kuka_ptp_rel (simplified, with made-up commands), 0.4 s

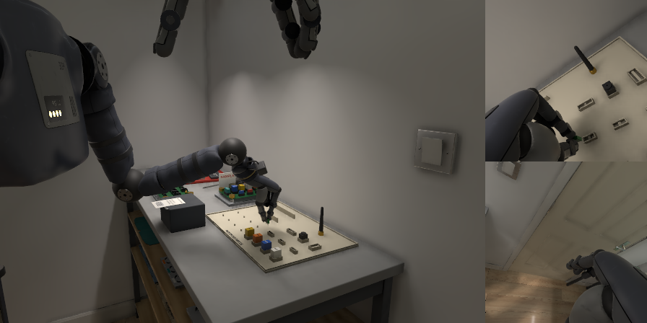R joints 118 73 -77 131 91 -95 58, 400 -271 453, 0 0 -100, 100 0 0, 96, tips 15 -12 123, 21 106 124, 4 106 125, -13 107 122, -28 104 102. L joints 8 19 -8 109 -3 -85 40, 516 300 62, 0 0 -100, -87 -49 0, 0, tips 15 -35 124, 18 -50 125, 7 -44 68, -10 -40 60, -21 -40 55. Torso joints 819. Base. Camera 390 -574 414, 6 97 -21, 100 -6 0

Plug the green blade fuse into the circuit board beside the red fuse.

R: PTP_REL {A1 -0.10, A2 0.19, A3 -0.05, A4 -0.11, A5 -0.06, A6 0.13, A7 -0.26}
L: PTP_REL {A1 -10.64, A2 6.90, A3 11.69, A4 13.55, A5 8.67, A6 -2.84, A7 -3.52}
L: SET_index({index_x 0.2, index_y -1.1, index_z -0.1})
L: SET_middle({middle_x 0.0, middle_y 0.0, middle_z -3.3})
L: SET_ring({ring_x 0.1, ring_y -0.9, ring_z -2.5})
L: SET_little({little_x -0.3, little_y -1.2, little_z -2.1})
